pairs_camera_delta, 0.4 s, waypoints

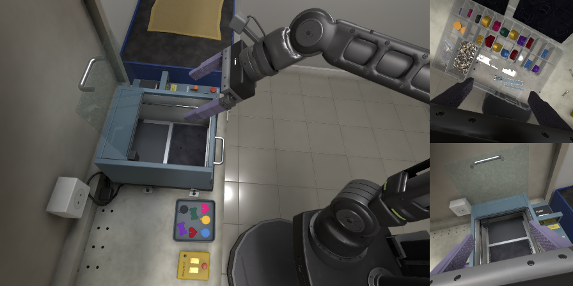R -48 -110 516, -78 25 57, 5 -89 46, 110. L -54 580 348, -8 46 89, -17 -88 44, 110. Camera 715, 8 -46 -89

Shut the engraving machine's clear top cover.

R: position x=-113 y=-48 z=-79 rotation rx=+0.7 ry=-8.3 rz=+4.6 | L: position x=+0 y=+0 z=+0
